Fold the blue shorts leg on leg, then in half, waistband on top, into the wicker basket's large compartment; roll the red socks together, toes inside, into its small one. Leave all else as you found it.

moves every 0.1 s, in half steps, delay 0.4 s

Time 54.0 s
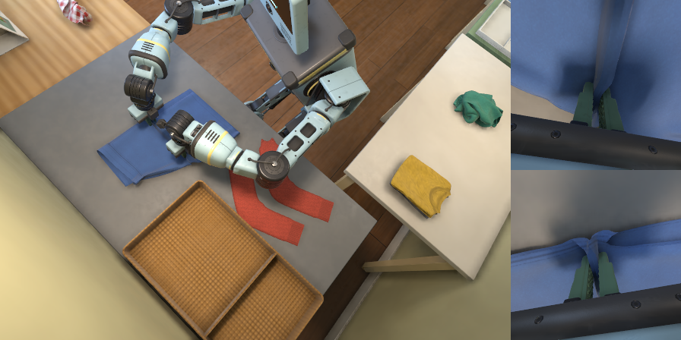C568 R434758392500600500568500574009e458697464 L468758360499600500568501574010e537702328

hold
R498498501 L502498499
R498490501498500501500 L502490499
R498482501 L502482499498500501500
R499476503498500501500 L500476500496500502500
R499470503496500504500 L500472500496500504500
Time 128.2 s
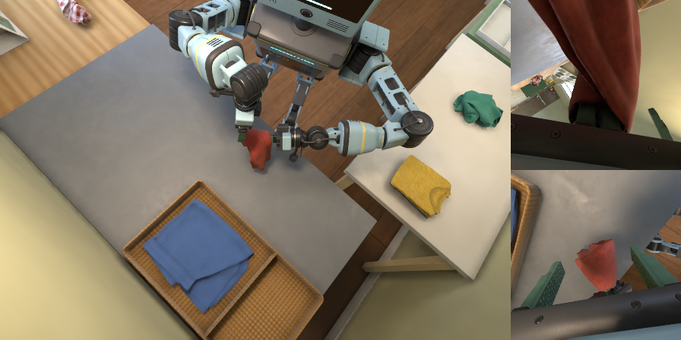C568 R514700363500600500500500600090e469670421 L525721363403522503481426435005e653692366

L500500500480504501500
L498500501496502500500
L500500500
hold
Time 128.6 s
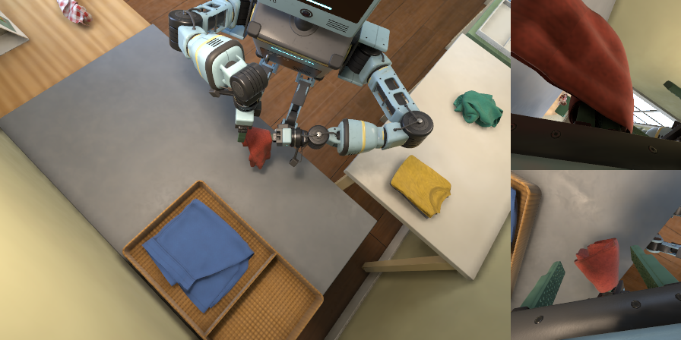C568 R514700363500600500500500600090e469670421 L525721362402522503478406475004e654692366

hold
hold
hold
hold
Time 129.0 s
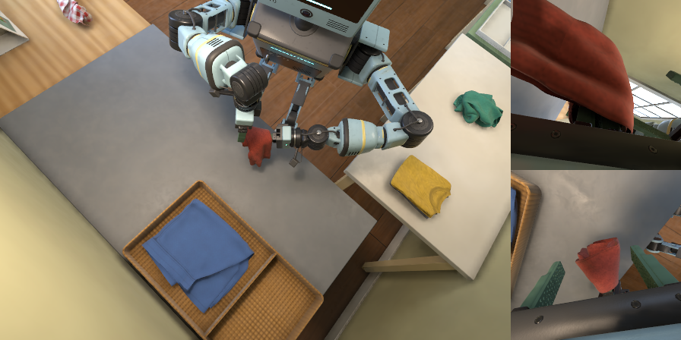C568 R514700363500600500500500600090e469670421 L525721363403522503478405480004e653692366

hold
hold
hold
hold
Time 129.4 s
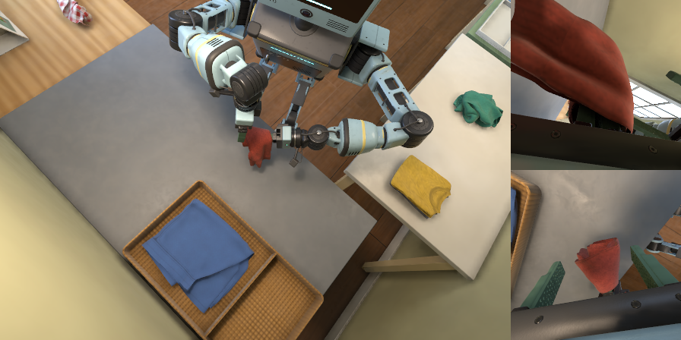C568 R514700363500600500500500600090e469670421 L525721363403522503478405480004e653692366

R502504499500500496503 L500500500482504500500
R504510498501502493506 L500500500465508502500
R504512498500502491500 L498500501459510503500
R505512497499500489504 L500500500459510503500
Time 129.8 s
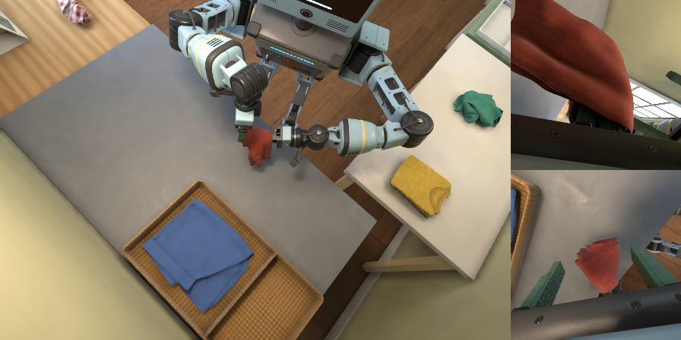C568 R514700363500600500500500600090e469670421 L525721363403522503478405479004e653692366

R506512499499500489500 L500498500459510503500
R506512499500502491503 L500498500459508503500
R505512497500502491500 L500498500458508501500
R505510497500502491503 L500498500458510501500
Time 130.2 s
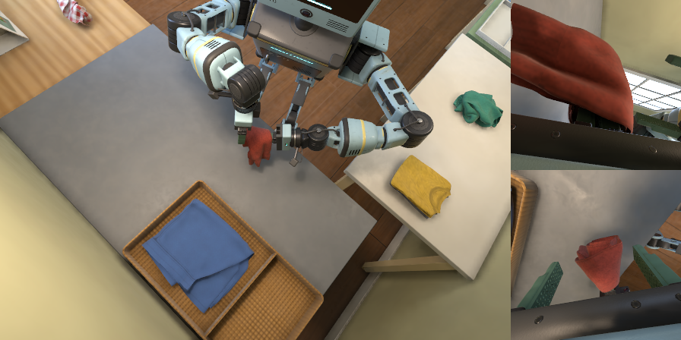C568 R515702363506600500501500600100e467672421 L525721363403522503478403505004e653692366

R504510500499500489500 L498500501459510503500
R504512500499500489504 L500502500461510502500
R505512497500502491500 L501500502461510502500
R505510497500502491500 L500498500461508502500
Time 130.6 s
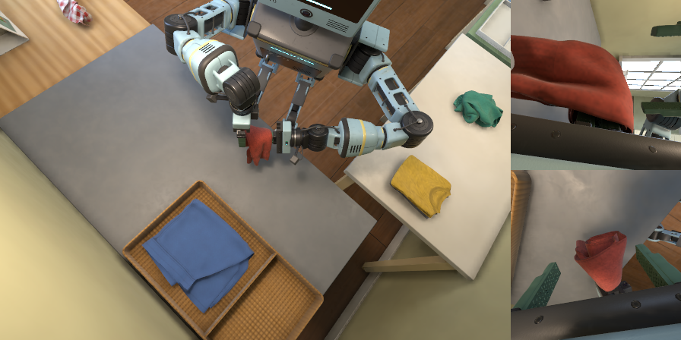C568 R516705362513599500502500600106e465675421 L525721363403522503480409536004e653692366

L500498500476504501500
R500502500
hold
hold
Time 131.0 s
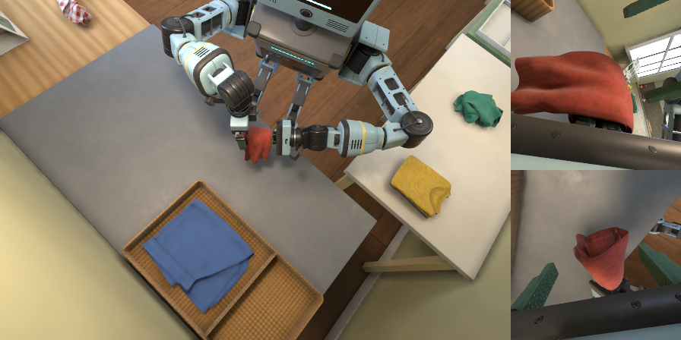C568 R517707362520598500503500600110e463678421 L525721363403522504485424563004e654692366

hold
hold
hold
hold
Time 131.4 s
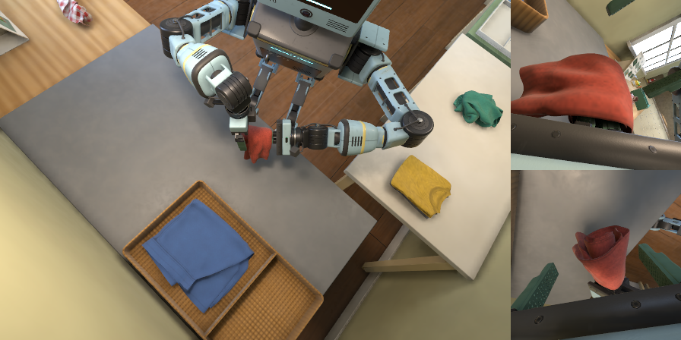C568 R518708362522598499503500600110e463679421 L525721363403522503486428568004e653692366

R504518507
R506536512
R507542514
R506538512
R506536508 L500500500498502501500
R507534505
R508532503
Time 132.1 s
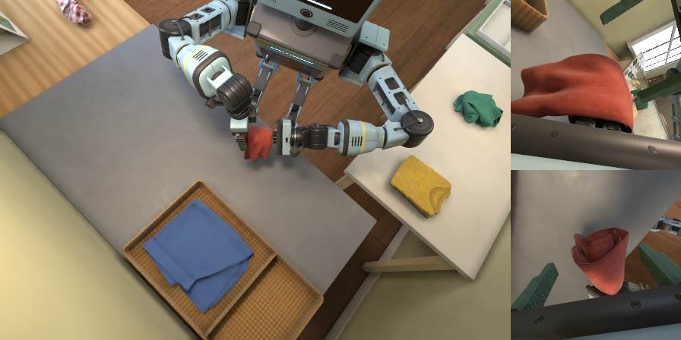C568 R518712364522598499503500600110e461682422 L525721363403523503486428568004e653692366

R508530503
R510530502
R511528499
R511526495
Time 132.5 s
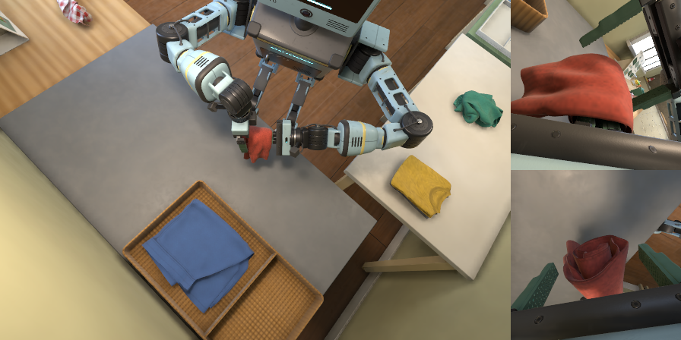C568 R520720365522598499503500600110e459686422 L525721363403522504486429569004e654693366

R509522495
R505514497
hold
hold
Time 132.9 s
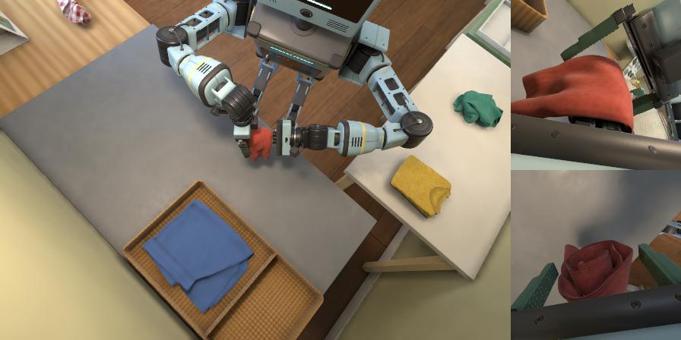C568 R522727365522598499503500600110e459689421 L525721363403522504486429569004e654693366

hold
hold
R500500500500500500497
hold
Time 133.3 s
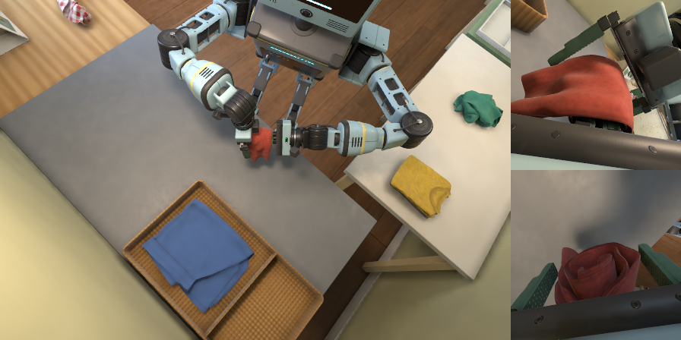C568 R523729365522598499503500600110e460690421 L525721363403522504486429569004e654693366

R502498499
hold
R500500500
hold
R500500500500500500497
R500500500
R500500500500500500497
hold
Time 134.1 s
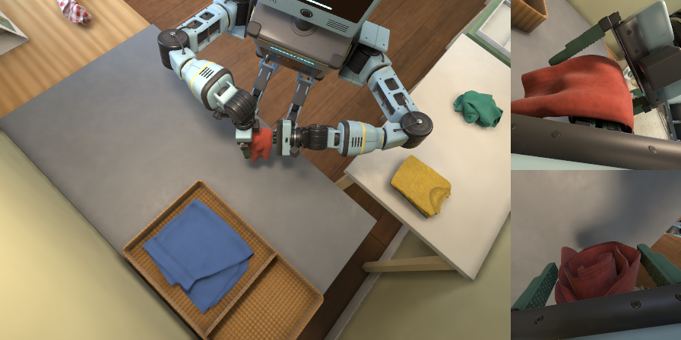C568 R523729365522598499503500600107e460690421 L525721363403522504486428569004e654693366

R500500500500500500497
hold
R500500500500500500497
hold
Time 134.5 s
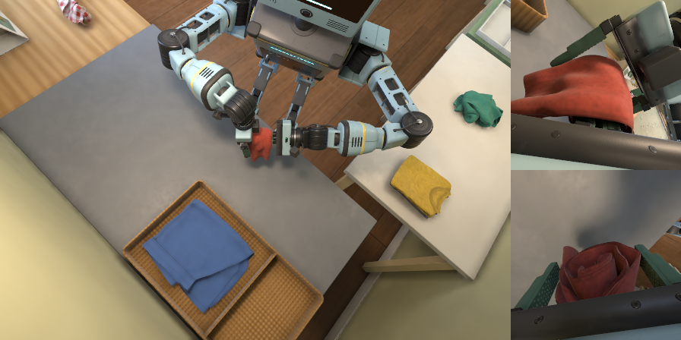C568 R523729365522598499503500600101e460690421 L525721363403522504486428569004e654693366

hold
hold
R500500500500500500497
hold
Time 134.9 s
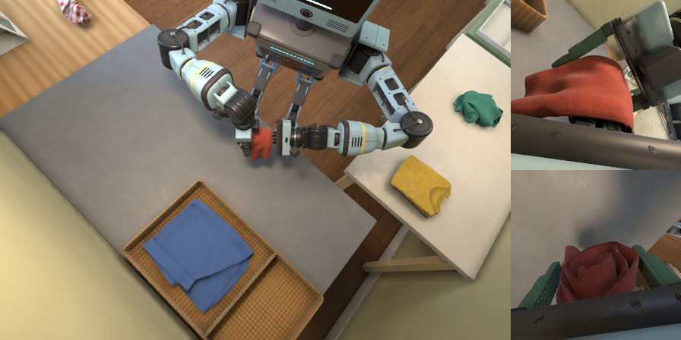C568 R523729365522598500503500600095e460690421 L525721363403522504486428569004e654693366

R500500500500500500497
hold
R500500500500500500497
hold
R500500500500500500497
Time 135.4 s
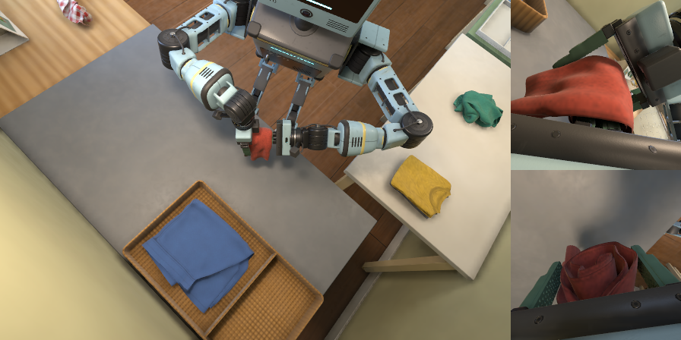C568 R523729365522598500503500600089e460690421 L525721363403522504486428569004e654693366

hold
R500500500500500500497
hold
hold
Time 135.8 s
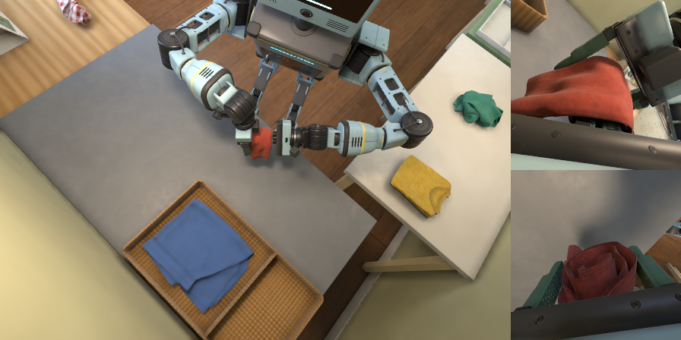C568 R523729365522598500503500600083e460690421 L525721363403522504486429569004e654693366

hold
R500500500500500500497
hold
R502500499500500500497
hold
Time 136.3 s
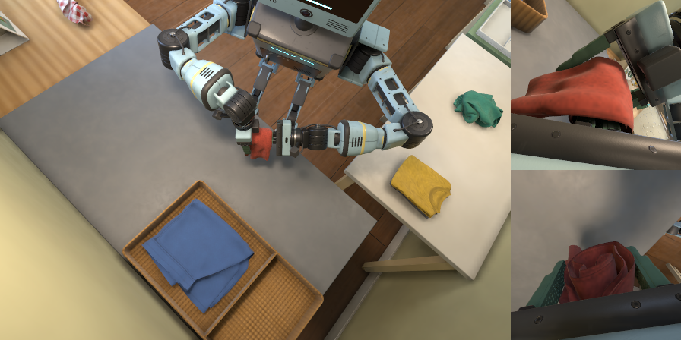C568 R523729365522598500503500600080e460690421 L525721363403522504486428569004e654693366

R500500500500500500497
hold
R500500500500500500497
hold
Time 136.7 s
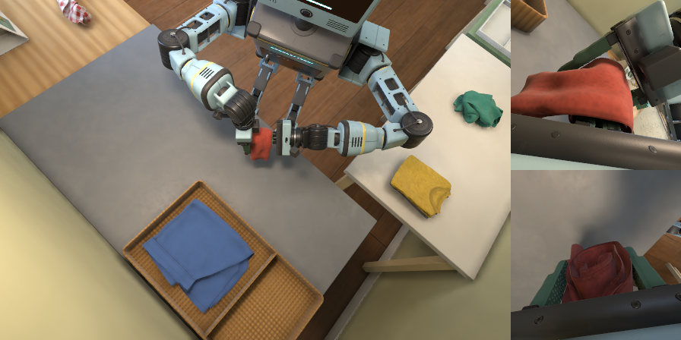C568 R523729365522598500503500600074e460690420 L525721363403522504486428569004e654693366

R500500500500500500497
hold
hold
hold
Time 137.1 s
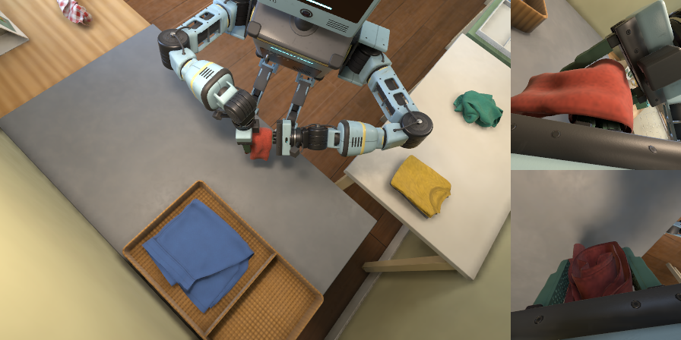C568 R523729365522598500503500600068e460690420 L525721363403522504486428569004e654693366

R500500500500500500497
hold
R500500500500500500497
hold
R500500500500500500497
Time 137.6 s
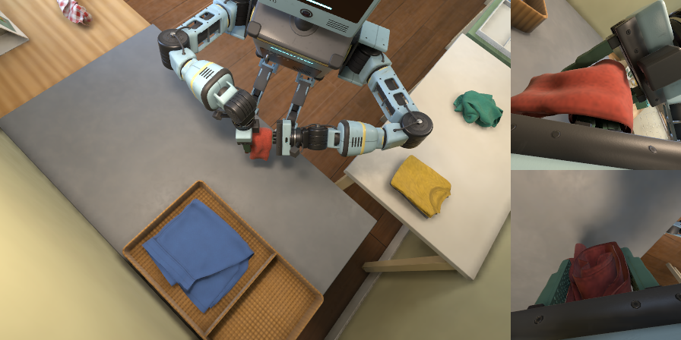C568 R523729365522598500503500600062e460690420 L525721363403522504486428569004e654693366

hold
R500500500500500500497
hold
R500500500500500500497
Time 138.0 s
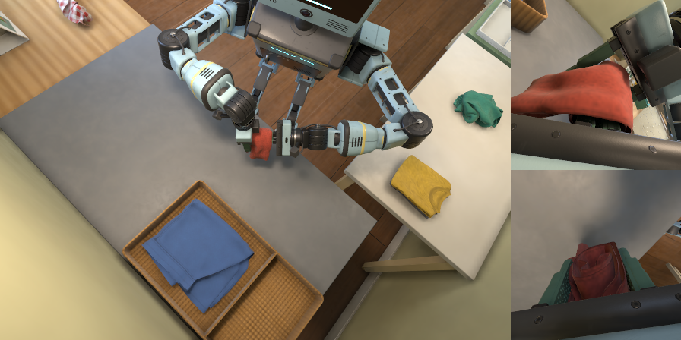C568 R523729365522598500503500600056e460690420 L525721363403522504486428569004e654693366

hold
R500500500500500500497
hold
R501500502500500500497
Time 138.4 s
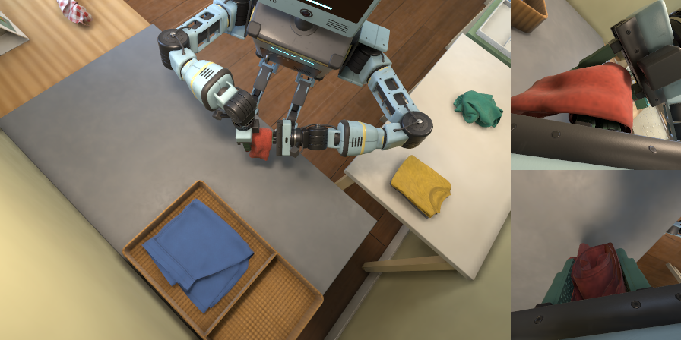C568 R523729365522598500503500600050e460690420 L525721363403522504486429569004e654693366

hold
R500500500500500500497
hold
R501500502500500500497
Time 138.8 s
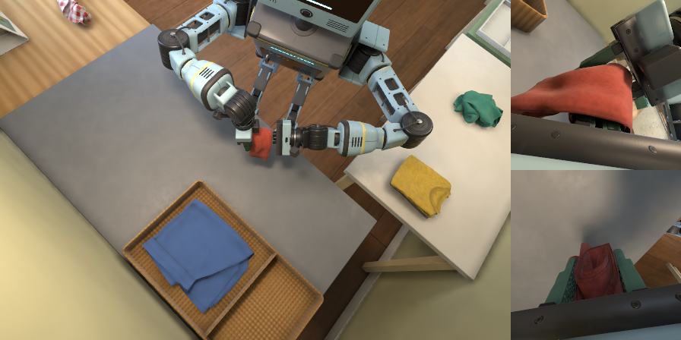C568 R523729364522598499503500600045e460690421 L525721363403522504486428569004e654693366

hold
hold
hold
L499500498511496499510
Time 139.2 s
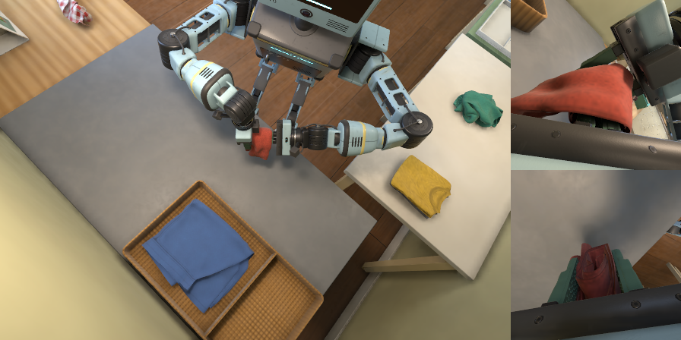C568 R523729365522598499504500600042e460690421 L525721363403522504486428568004e654693366

L499500498522494500508
L499500498527494500500
R504500500500498500497 L498500501526494498500
L498502501523494497500
R503498501499498498497 L498502501520496499500
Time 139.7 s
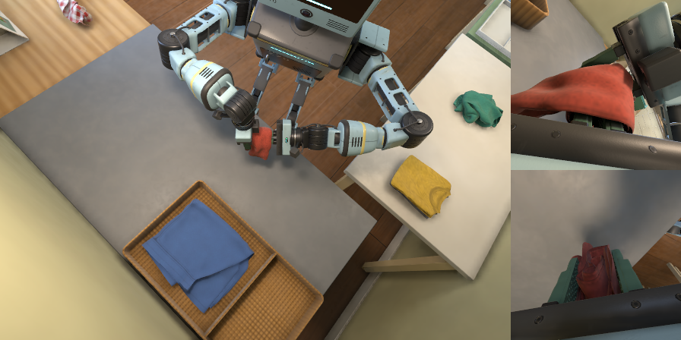C568 R523729365522598499504500600042e460690421 L525721363403522504485423562011e654693366

L498500501520496499500
R503498501500500500497 L500500500518496500500
L503500501513498500500
R504500500500500500497 L505498502509498500500
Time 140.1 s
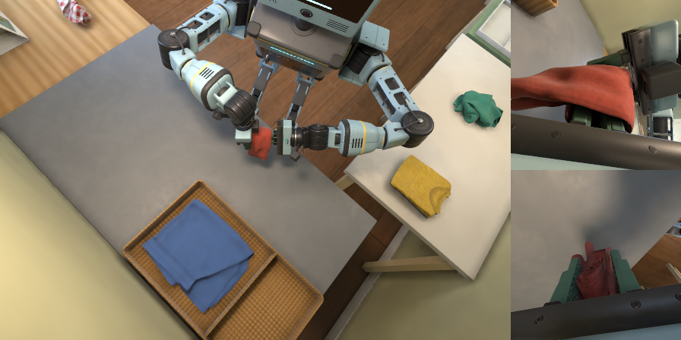C568 R523729365522598500503500600038e460690421 L526721363403522503482414547011e654692366

L505498502506498499500
R500500500500500500497 L507498501506500499500
L509498500506500499500
R499500498500500500497 L511498499504498500500
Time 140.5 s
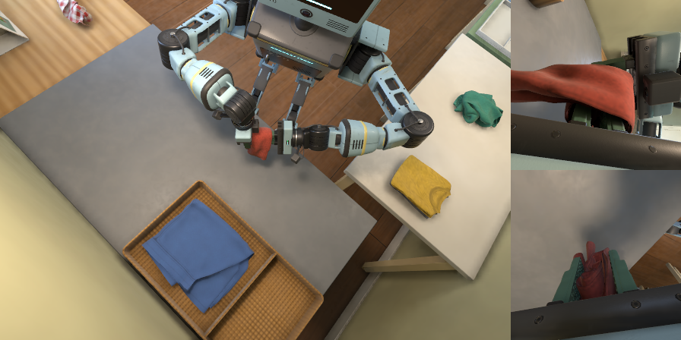C568 R523729365522598500503499600033e460690420 L526721363402522503481409537011e655693367

L512496501503500501500
R500500500500500500497 L510496502
L511498499
R500500500500500500497 L511498499
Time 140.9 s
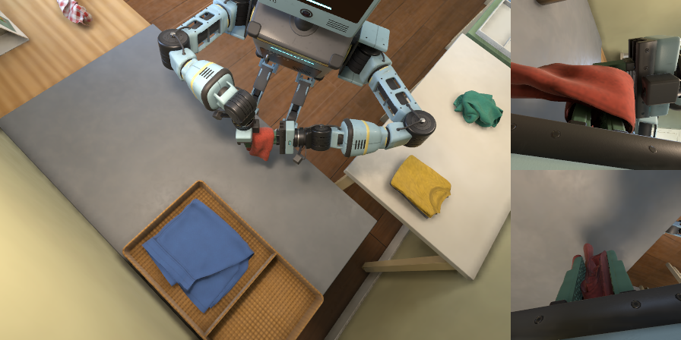C568 R523729365522598500503499600028e460690420 L528721362403522503480408533012e657692367

L512498501
R500500500500500500497 L512498501e512506505
Re499494503 L511496499
R500500500500500500497 L511496499
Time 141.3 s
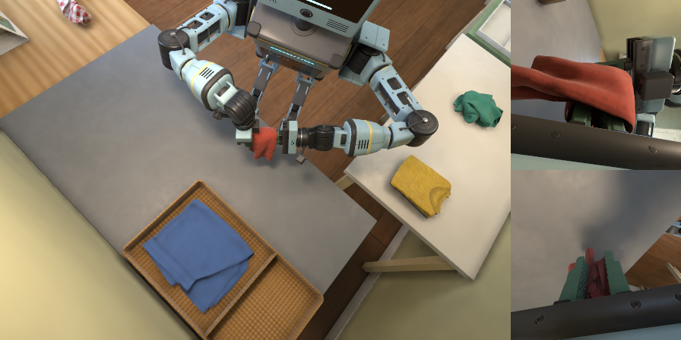C568 R523729365522598500503499600022e460690420 L531720362402522503480408533012e659693368

hold
R500504500500500500497
hold
R500500500500500500497 L500500500
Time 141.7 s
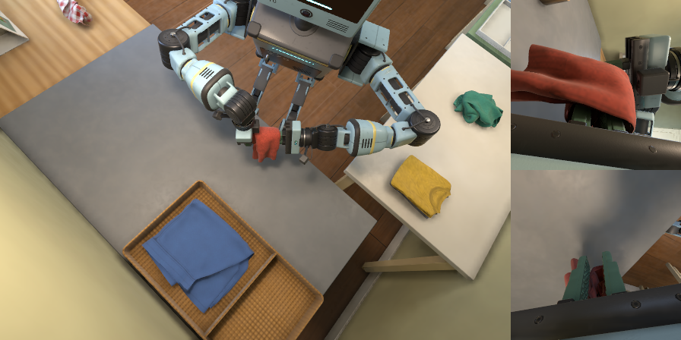C568 R523728365522598500503500600016e460689421 L533719362402522503481408533012e662694369

hold
R500500500500500500497
hold
R500500500500500500497
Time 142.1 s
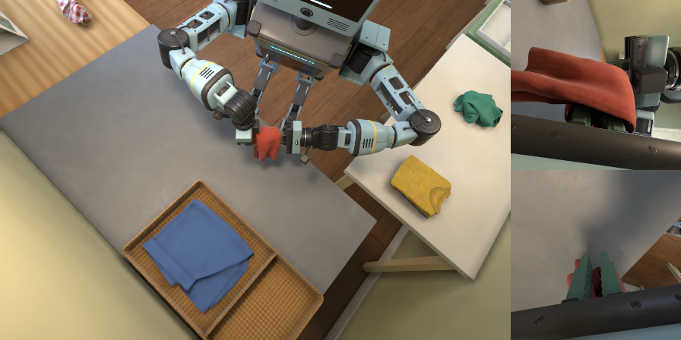C568 R523729365522598500503500600010e460689421 L533719363402522504480408533012e662694369

hold
hold
hold
hold
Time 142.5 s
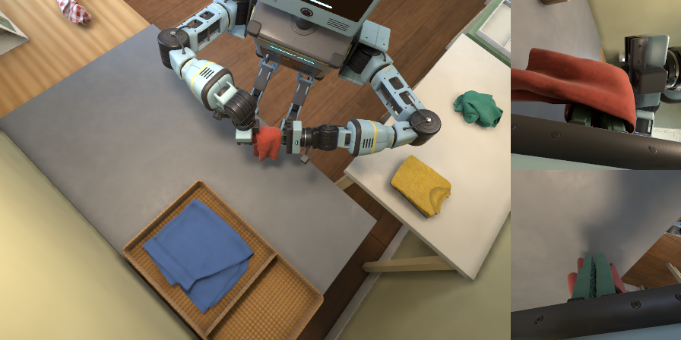C568 R523729365522598500503500600000e460689421 L533719363402522504480408533012e662694369

hold
hold
hold
hold
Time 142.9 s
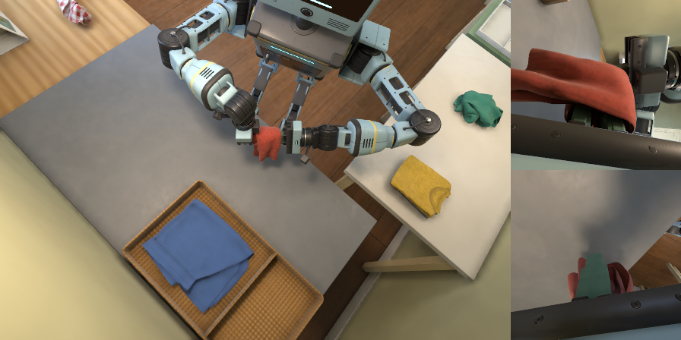C568 R523729365522598500503500600000e460689421 L533719363402522504480408533012e662694369

hold
hold
hold
hold
